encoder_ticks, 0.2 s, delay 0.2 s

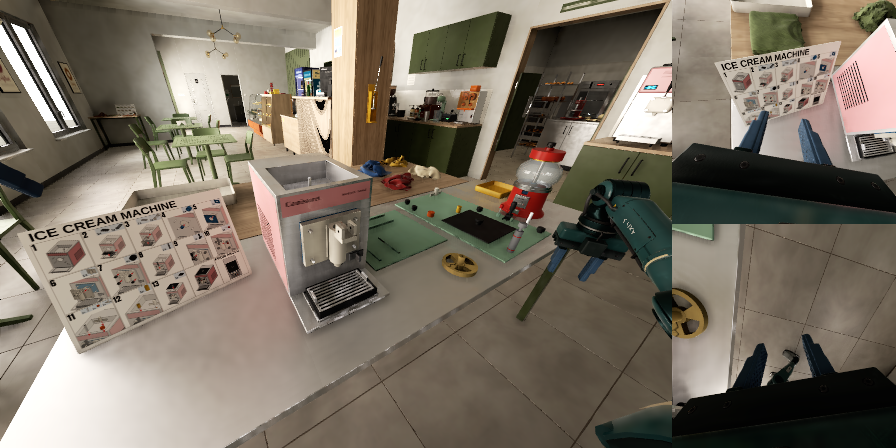R joints 61 63 -26 39 -128 102 10, 422 -685 140, 0 0 -100, -71 -70 0, 50. L joints 147 68 -120 100 -86 76 30, 510 381 412, 64 0 -77, 0 -100 0, 43. Torso joints 377. Base. Camera 117 -18 530, 85 -18 -50, -20 -98 0
2747,2764,1750,2492,590,3208,2160,50,3726,2819,687,3188,1073,2911,2387,43,377,0,0,2048

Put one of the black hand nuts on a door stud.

2748,2763,1750,2490,589,3207,2159,50,3726,2818,687,3187,1073,2911,2388,43,377,21,-67,2115
